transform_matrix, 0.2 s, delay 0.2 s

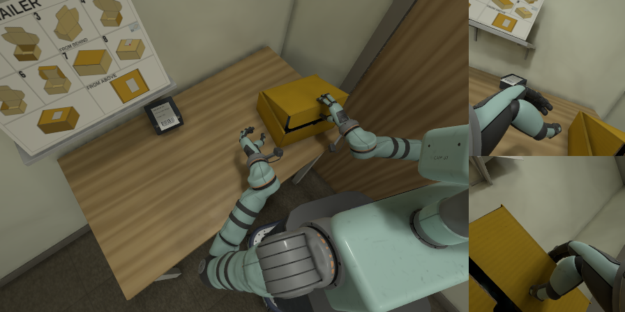R 481 -119 181, 75 10 -65, 65 11 76, 48, tips 13 10 105, 18 71 105, 3 71 105. L 435 145 195, 64 -65 -41, -71 -71 0, 26, tips 13 -20 105, 18 -59 106, 4 -59 105. Base. Camera 66 353 897, 40 -14 -91, -28 -96 3
right matrix: -0.146 0.646 0.750 0.481 0.989 0.112 0.096 -0.119 -0.022 0.755 -0.655 0.181; gripper: 0.048; thumb: 0.013 0.010 0.105; index: 0.018 0.071 0.105; middle: 0.003 0.071 0.105
left matrix: 0.288 -0.708 0.645 0.435 -0.286 -0.706 -0.648 0.145 0.914 0.002 -0.406 0.195; gripper: 0.026; thumb: 0.013 -0.020 0.105; index: 0.018 -0.059 0.106; middle: 0.004 -0.059 0.105
base: 0.000 0.000 0.000

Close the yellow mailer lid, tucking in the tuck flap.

right matrix: -0.145 0.627 0.766 0.480 0.989 0.112 0.096 -0.119 -0.026 0.771 -0.636 0.177; gripper: 0.047; thumb: 0.014 0.010 0.105; index: 0.018 0.070 0.105; middle: 0.004 0.071 0.105
left matrix: 0.288 -0.708 0.645 0.435 -0.287 -0.706 -0.648 0.144 0.914 0.002 -0.406 0.195; gripper: 0.027; index: 0.018 -0.060 0.105
